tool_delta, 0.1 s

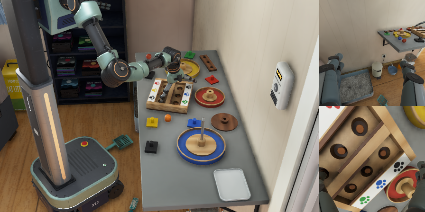R 97 1177 1566, 18 98 12, 80 -21 57, 126, tips 0 -102 125, 12 99 131, -12 100 130. L -333 1075 2238, 93 34 -17, -21 8 -98, 126, tips 0 75 145, 12 -74 147, -12 -74 147. Base. Camera 1213, 0 63 78, 100 0 0

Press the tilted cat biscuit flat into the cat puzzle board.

R503501500499500500500i500503497m500502498 L500500500500500500500
